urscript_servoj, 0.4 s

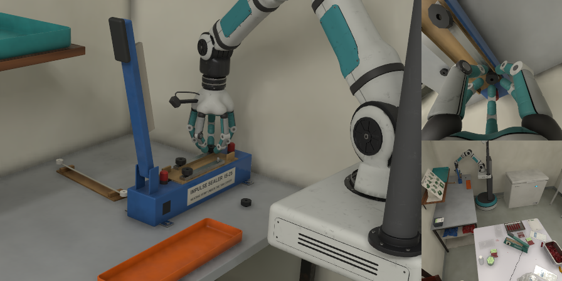R joints 16 36 93 0 51 68, 616 -164 901, 0 0 -100, 10 -99 0, 34, tips 0 -25 146, 24 -8 147, 15 21 146, -14 20 146, -24 -8 147. Torso joints 650. Base. Camera -454 1107 1498, 61 -72 -33, -75 -66 5
servoj([0.2877, 0.6327, 1.6198, -0.0010, 0.8892, 1.1792])
rq_move(199)
set_thumb([0.000, -0.025, 0.146])
set_index([0.024, -0.008, 0.147])
set_middle([0.015, 0.021, 0.146])
set_ring([-0.014, 0.020, 0.146])
set_little([-0.024, -0.008, 0.147])
set_torso([0.650])
set_base([0.000, 0.000, 0.0000])

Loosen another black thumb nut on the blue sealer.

servoj([0.2869, 0.6307, 1.6223, -0.0001, 0.8867, 1.9108])
rq_move(225)
set_thumb([0.000, -0.016, 0.147])
set_index([0.016, -0.005, 0.146])
set_middle([0.011, 0.015, 0.146])
set_ring([-0.011, 0.015, 0.147])
set_little([-0.017, -0.005, 0.147])
